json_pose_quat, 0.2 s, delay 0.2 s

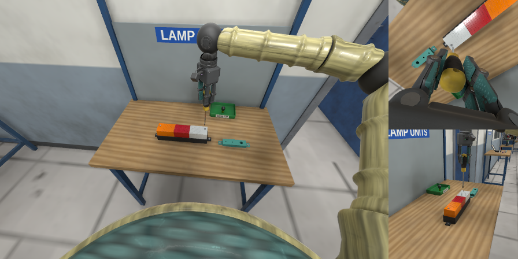R 677 11 275, 1 -1 -100, 82 57 1, 32. Camera 129 7 655, 68 7 -73, 10 -99 0
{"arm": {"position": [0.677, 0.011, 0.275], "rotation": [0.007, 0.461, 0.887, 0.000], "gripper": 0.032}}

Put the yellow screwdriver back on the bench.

{"arm": {"position": [0.720, 0.087, 0.283], "rotation": [0.041, 0.293, 0.955, -0.012], "gripper": 0.023}}
